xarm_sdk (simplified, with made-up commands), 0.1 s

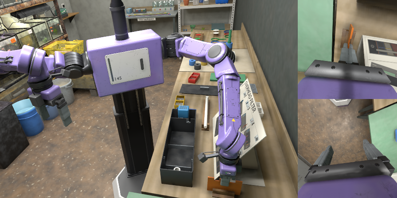R 400 -310 379, 0 0 -100, 64 76 0, 94. L 614 225 73, 0 0 -100, -87 49 0, 3. Base. Camera 1058 -119 791, -83 17 -53, 26 96 -10
right.set_servo_cartesian([400.4, -309.7, 378.6, 179.9, 0.0, 139.8])
right.set_gripper_position(850)
left.set_servo_cartesian([614.2, 225.1, 73.1, 180.0, -0.2, -119.6])
left.set_gripper_position(27)
base.move(0.0, 0.0, 0.0)

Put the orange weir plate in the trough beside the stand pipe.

right.set_servo_cartesian([400.5, -309.7, 378.7, 179.9, 0.0, 139.8])
left.set_servo_cartesian([614.4, 225.1, 80.9, 180.0, -0.2, -119.6])
left.set_gripper_position(0)
